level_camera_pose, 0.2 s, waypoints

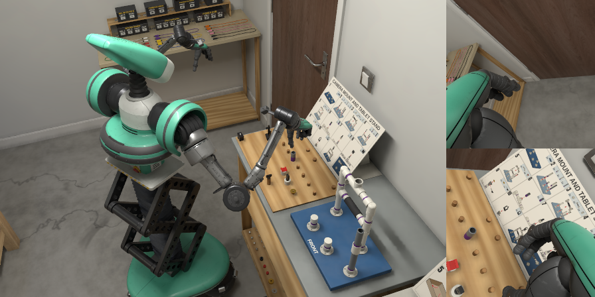R 212 1053 1210, 2 100 -1, 62 0 79, 44, tips 15 17 124, 24 76 125, 6 76 125, -10 40 66, -21 39 60. L -167 991 1739, 0 100 0, -63 0 -77, 96, tips 15 12 123, 21 -106 124, 4 -106 125, -13 -107 122, -28 -104 102. Base. Camera 1298, -5 66 75, 100 7 0
R553763552502600499562500579044t500500500i500500500m500500500r500500500l500500500 L458748685500600500437500423096t500500500i500500500m500500500r500500500l500500500 B500500500

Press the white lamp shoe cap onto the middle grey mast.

R547770562501600500553499585043r500500499
